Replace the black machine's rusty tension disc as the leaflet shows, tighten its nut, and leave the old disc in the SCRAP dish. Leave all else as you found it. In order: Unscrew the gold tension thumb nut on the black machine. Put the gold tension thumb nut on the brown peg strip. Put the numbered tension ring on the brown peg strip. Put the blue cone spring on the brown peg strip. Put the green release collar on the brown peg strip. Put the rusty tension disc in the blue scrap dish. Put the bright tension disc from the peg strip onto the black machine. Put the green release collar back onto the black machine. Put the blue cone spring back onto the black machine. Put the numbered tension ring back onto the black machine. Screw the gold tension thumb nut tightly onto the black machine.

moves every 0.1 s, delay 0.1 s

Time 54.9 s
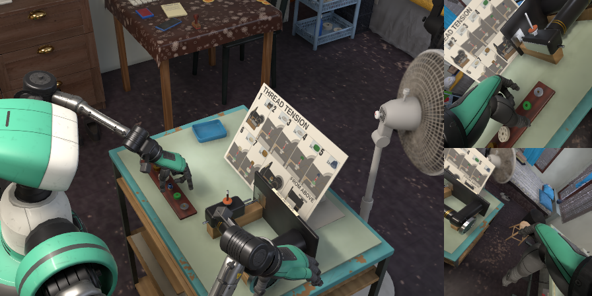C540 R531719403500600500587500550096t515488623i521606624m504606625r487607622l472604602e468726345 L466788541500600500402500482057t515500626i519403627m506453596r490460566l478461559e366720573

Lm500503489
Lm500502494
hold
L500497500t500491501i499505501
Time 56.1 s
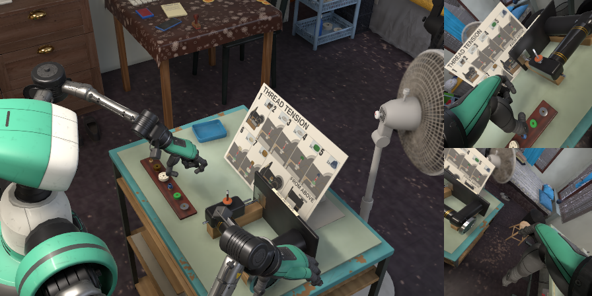C540 R531719403500600500587500550096t515488623i521606624m504606625r487607622l472604602e468726345 L476768534500600500402500483028t516483608i516423609m506457574r490460566l478461559e376712573

L541478473t500498499i500501499
L540485472t500496499i500502499m500500499r500500499
L539489473t500499500i500502500m500499500r500500501
L535494476m500500499r499500500e537493481
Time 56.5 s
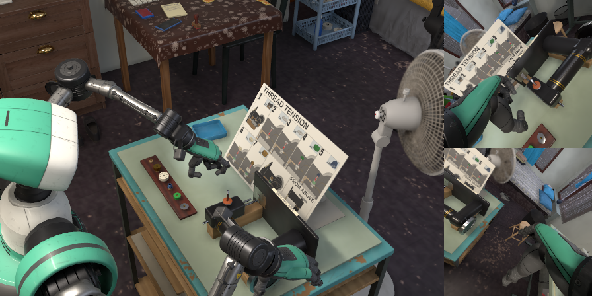C540 R531719403500600500587500550096t515488623i521606624m504606625r487607622l472604602e468726345 L493760522499600500402499482023t516480606i517427607m506457574r490460565l478461559e396706567

L529498480t500498500i500503500m500500498r500500499l501500499e529494483
L521501486t500501500i500501500m500501500r500499500l501500500
L512505492t500498499i500503499m500501500r500500499
L505504497t501500500i500498500m500500502r500500501l500500501
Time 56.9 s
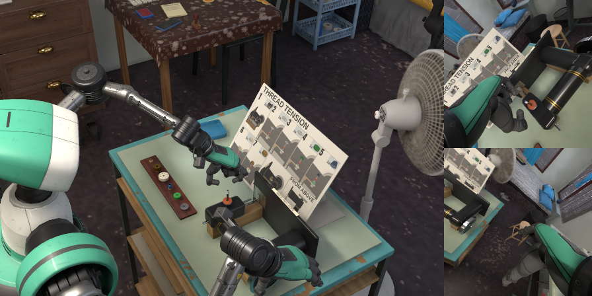C540 R531719403500600500587500550096t515488623i521606624m504606625r487607622l472604602e468727345 L505760515499600500402499482021t516479606i517429607m506457573r490460565l479461559e409704560

hold
Lt500500501
hold
hold
hold
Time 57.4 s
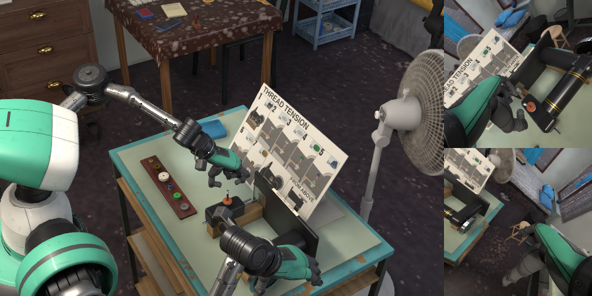C540 R531719403500600500587500550096t515488623i521606624m504606625r487607622l472604602e468727345 L505760514500600500402500482021t517478607i517427607m506457575r490460566l479461560e411705559

L500505500
L500511500
L500520499
L500527499
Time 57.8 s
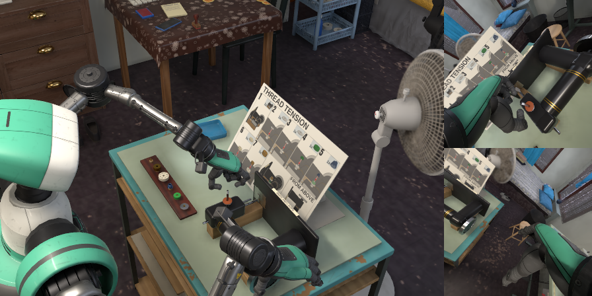C540 R531719403500600500587500550096t515488623i521606624m504606625r487607622l472604602e468727345 L505764514500600500402500482021t516478607i517427607m506457575r490460566l479461560e411706559

L500527500
L500523501
L500516500
L499510500e500501500
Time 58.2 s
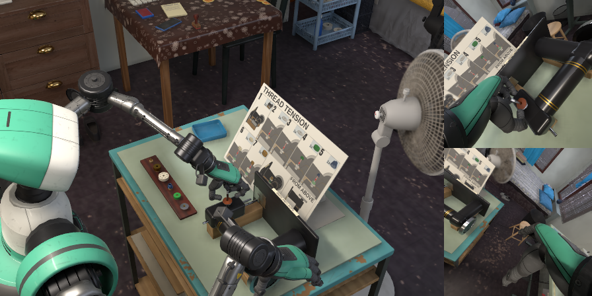C540 R531719403500600500587500550096t515488623i521606624m504606625r487607622l472604602e468727345 L505774514500600500402500483021t516478607i517427607m506457575r490460566l479461560e412711560

hold
hold
L500500500
Lt501494500i500505501
Lt501489500i501511501
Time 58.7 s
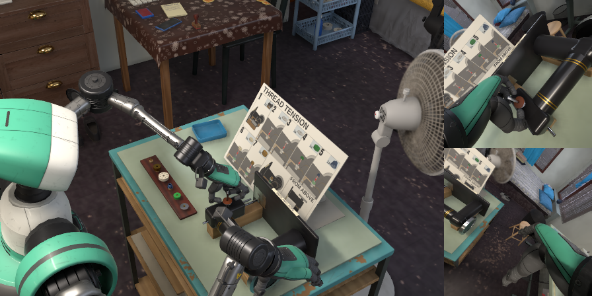C540 R531719403500600500587500550096t515488623i521606624m504606625r487607622l472604602e468726345 L505776514500600500402500482021t516478607i517427607m506457575r490460566l479461560e412711560

Lt501489500i501512501
Li501505500
Lt500504499i500501499
Lt500502497i501503497m500500498r500500498l500500498
